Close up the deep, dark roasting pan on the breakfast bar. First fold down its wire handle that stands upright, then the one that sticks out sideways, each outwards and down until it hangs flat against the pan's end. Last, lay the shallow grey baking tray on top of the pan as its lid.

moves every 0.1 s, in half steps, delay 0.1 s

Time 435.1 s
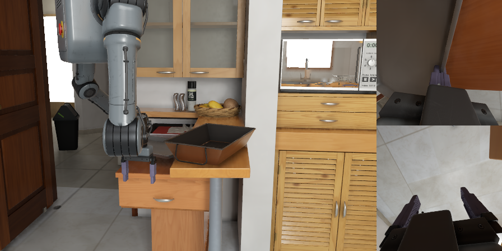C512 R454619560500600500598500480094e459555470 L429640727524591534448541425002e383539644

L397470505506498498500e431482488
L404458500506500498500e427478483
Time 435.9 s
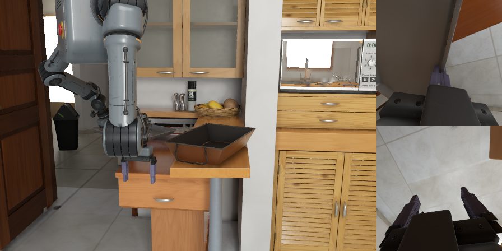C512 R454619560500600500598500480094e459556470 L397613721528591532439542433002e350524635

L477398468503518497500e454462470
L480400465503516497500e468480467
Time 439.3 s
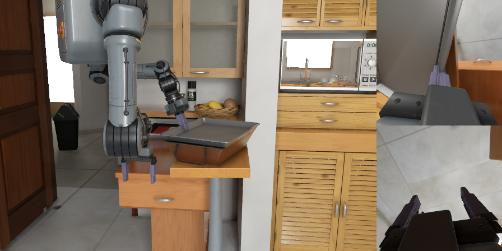C512 R454619560500600500598500480094e459556470 L495588640536592483418540542002e398525664

hold
L500498500504500499500
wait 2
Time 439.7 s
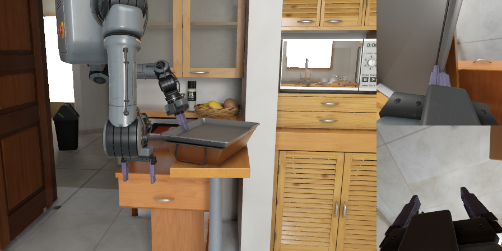C512 R454619560500600500598500480094e459556470 L495588640536592483418540542002e398526663

hold
L501498502503500497521
L501500502500500500500
hold
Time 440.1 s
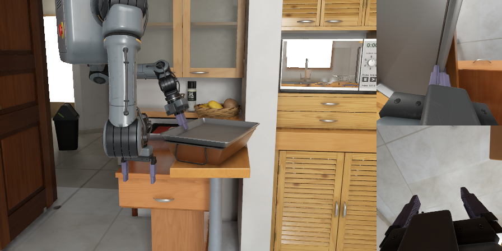C512 R454619560500600500598500480094e459556470 L495588640536592483418540542002e398525663

hold
hold
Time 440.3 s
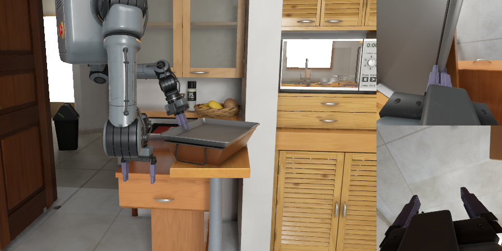C512 R454619560500600500598500480094e459556470 L495588640536592483418540542014e398526664

hold
L500500500500500500540
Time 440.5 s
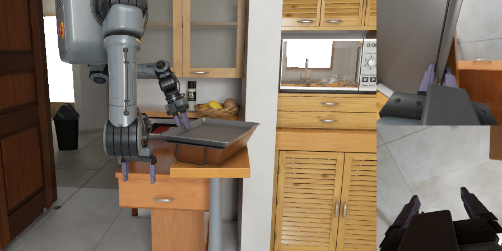C512 R454619560500600500598500480094e459556470 L495588640536592483418540542023e398525664

L496488501499502498540
L490472506499502498540
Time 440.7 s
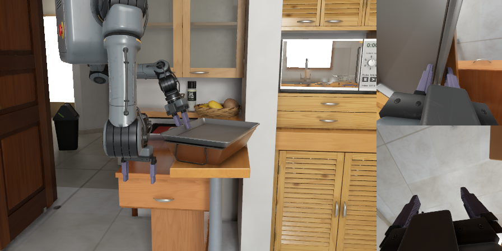C512 R454619560500600500598500480094e459556470 L495588640536592483418540542037e398525664

L480448514499500498540e484454530
L470424518500500500528e476418550
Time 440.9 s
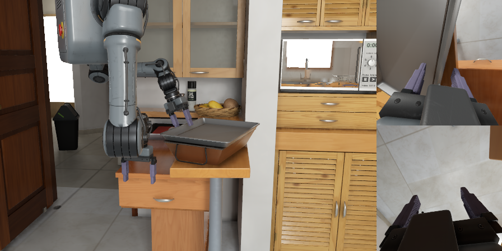C512 R454619560500600500598500480094e459556470 L494585641537591483419540542066e397524665

L464414518e474408549
L465414515498500501500e473418536
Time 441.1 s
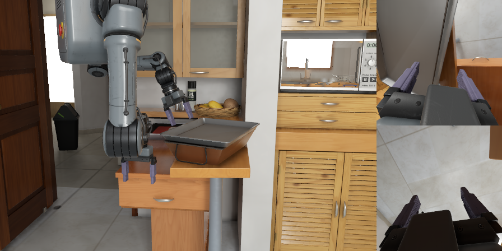C512 R454619560500600500598500480094e459556470 L491577643537591483419541542094e394515670

L472430511e476426526
L480450510e481442518
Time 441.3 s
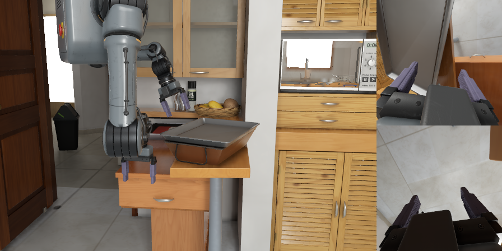C512 R454619560500600501598500480094e459556470 L487568645537591483419541542094e391506674

L490472506e488468509
L496490501
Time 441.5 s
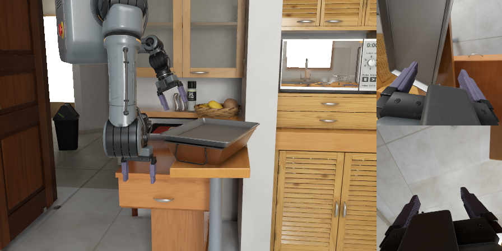C512 R454619560500600501598500480094e459556470 L485562646537591483419541542094e389499676

hold
hold
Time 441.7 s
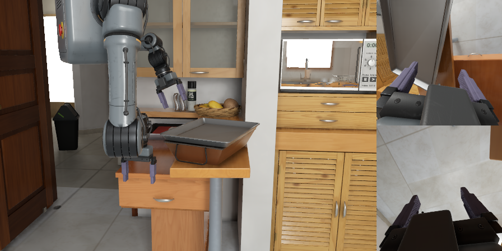C512 R454619560500600500598500480094e459556470 L484560646537591483419541542094e388497677

hold
hold
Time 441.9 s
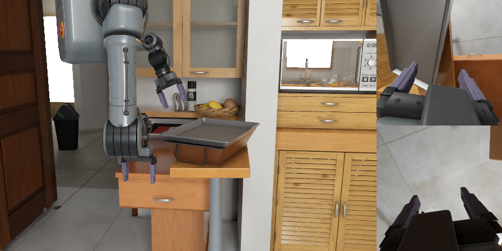C512 R454619560500600500598500480094e459556470 L484560646537591482419541542094e388497677

hold
hold
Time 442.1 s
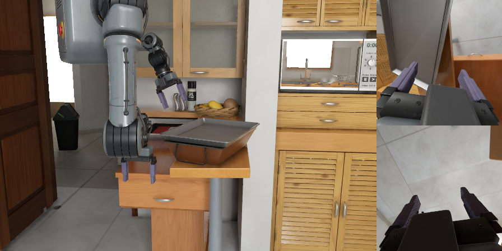C512 R454619560500600500598500480094e459556470 L484560646537591482419541542094e388498677

hold
hold
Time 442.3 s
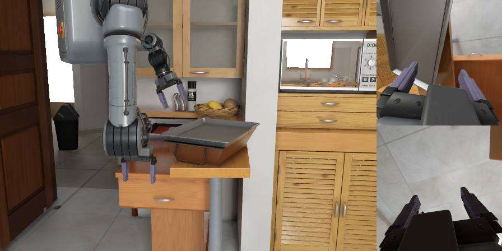C512 R454619560500600500598500480094e459556470 L484561646537591482419541542094e388498677

hold
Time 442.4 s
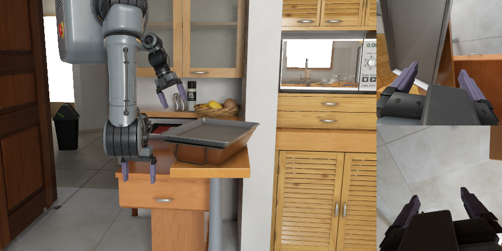C512 R454619560500600500598500480094e459556470 L484561646537591482419541542094e388498677

hold
hold
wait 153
done
